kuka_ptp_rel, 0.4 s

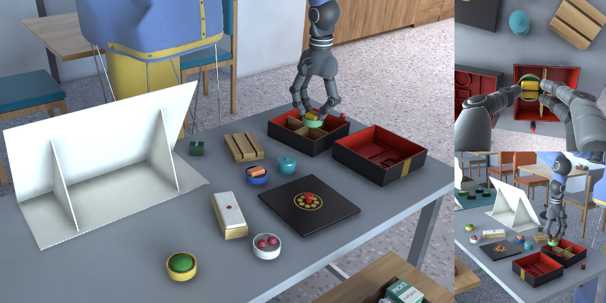R joints 109 23 -114 105 -70 12 -7, 739 -42 117, 1 0 -100, -100 4 -1, 33, tips 0 -27 176, 15 28 178, -15 28 178. Torso joints 633. Camera 1361 -988 653, -61 60 -52, 70 71 0

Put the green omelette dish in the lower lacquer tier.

PTP_REL {A1 -0.91, A2 -0.13, A3 -0.50, A4 -0.09, A5 0.42, A6 -1.30, A7 -0.52}
GRIP(18.5)
